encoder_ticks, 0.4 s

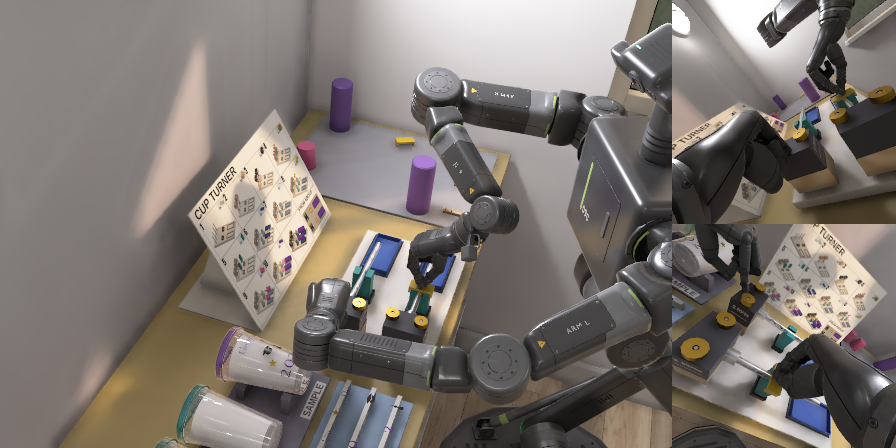R joints 95 18 -108 126 54 -100 136, 364 -48 912, 3 3 -100, 91 -42 2, 0, tips 15 45 123, 23 47 124, 6 46 123, -9 40 59, -21 40 53. L joints 68 18 -64 43 132 -82 -91, 535 36 917, -15 -53 -84, 18 82 -55, 0, tips 21 -44 80, 17 -50 125, 6 -43 75, -10 -40 67, -22 -39 60. Torso joints 298. Base. Camera 669 1136 2029, -8 -77 -63, -100 6 6
3127,2248,817,3487,2660,905,3598,0,15,45,123,23,47,124,6,46,123,-9,40,59,-21,40,53,2824,2255,1319,2533,3555,1111,1017,0,21,-44,80,17,-50,125,6,-43,75,-10,-40,67,-22,-39,60,298,0,0,2048

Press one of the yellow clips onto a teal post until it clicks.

3127,2249,822,3486,2663,903,3594,0,20,75,105,18,33,117,4,35,115,-10,41,57,-21,41,51,2817,2253,1312,2530,3547,1114,1013,0,21,-44,80,17,-48,123,6,-43,75,-10,-40,67,-23,-39,61,297,0,0,2048
